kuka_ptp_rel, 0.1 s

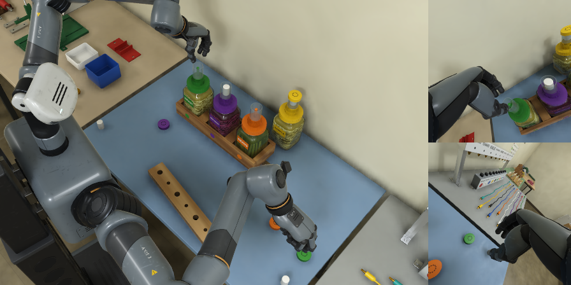R joints 121 116 -125 133 63 -93 110, 448 -466 169, -2 0 -100, 28 -96 0, 35, tips 17 20 124, 26 72 125, 6 71 125, -13 40 66. L joints 122 74 -96 101 -90 77 -114, 558 133 293, 1 -1 -100, -97 -25 -1, 26, tips 17 -25 124, 25 -67 125, 6 -67 124, -13 -40 66. Torso joints 549. Base. Camera -1 -706 1207, 35 47 -81, 81 -58 1

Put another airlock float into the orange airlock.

R: PTP_REL {A1 -1.90, A2 -0.97, A3 -1.20, A4 -0.46, A5 -0.32, A6 0.15, A7 4.64}
R: GRIP(31.6)
R: SET_thumb({thumb_x 0.0, thumb_y 2.4, thumb_z 0.0})
L: PTP_REL {A1 0.10, A2 3.87, A3 -0.52, A4 2.43, A5 -0.81, A6 0.90, A7 0.22}
L: GRIP(25.9)
